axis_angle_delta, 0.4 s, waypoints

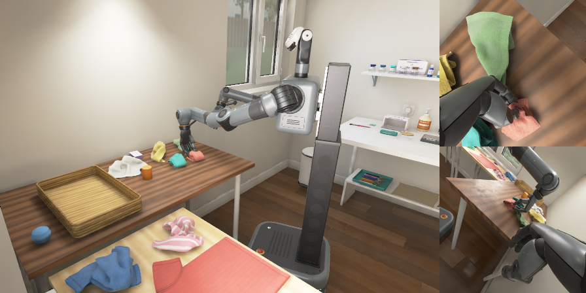R 584 -283 841, 0 1 -100, 22 98 1, 40, tips 17 18 124, 26 76 124, 6 75 125, -15 75 121. L 595 59 778, -66 32 -68, -61 29 74, 2, tips 17 -40 122, 25 -59 124, 6 -58 124, -13 -54 121. Base. Camera -83 1379 1378, 34 -87 -36, -93 -37 2

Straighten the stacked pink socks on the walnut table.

right position: 0.0 0.0 0.0; rotation: 0.00 -0.03 -1.00 0.8; thumb: 0.0 0.0 0.0; index: 0.0 0.0 0.0; middle: 0.0 0.0 0.0; ring: 0.0 0.0 0.0
left position: 0.1 -0.1 -0.2; rotation: -0.13 -0.91 -0.38 0.1; gripper: 0.0; thumb: 0.1 -1.3 -0.5; index: -0.1 1.0 -0.3; middle: 0.0 0.3 -0.2; ring: 0.0 0.0 0.0
base: 0.0 0.0 0.0
